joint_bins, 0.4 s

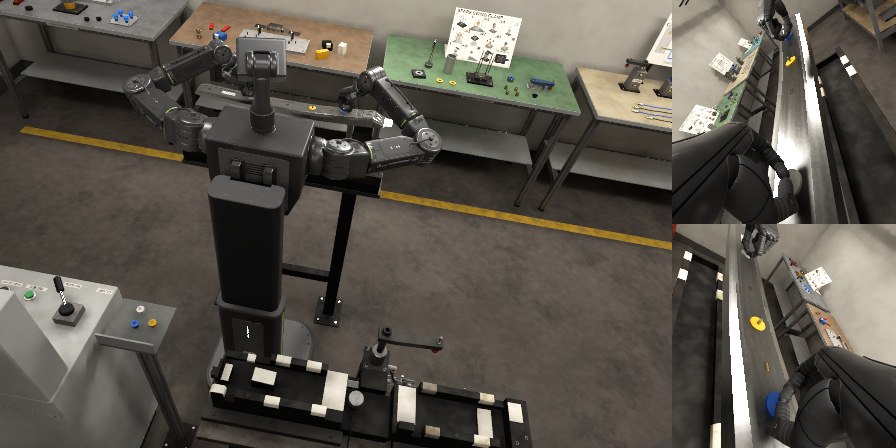R joints 77 60 -61 114 90 -71 2, 492 -178 339, 0 0 -100, 64 77 0, 0, tips 14 33 90, 16 45 92, 5 38 53, -9 36 47, -18 35 43. L joints 77 58 -64 109 97 -70 -15, 494 174 321, 0 -1 -100, -45 89 -1, 0, tips 14 -33 91, 16 -46 92, 5 -38 52, -8 -36 47, -18 -35 43. Torso joints 939. Base. Camera -956 -289 1287, 68 4 -73, 17 -98 11

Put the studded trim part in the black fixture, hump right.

128 128 128 129 127 128 129 0 128 128 128 128 128 128 128 128 128 128 128 128 128 128 128 128 129 128 129 128 128 128 0 128 128 128 128 128 128 128 128 128 128 128 128 128 128 128 128 135 116 100
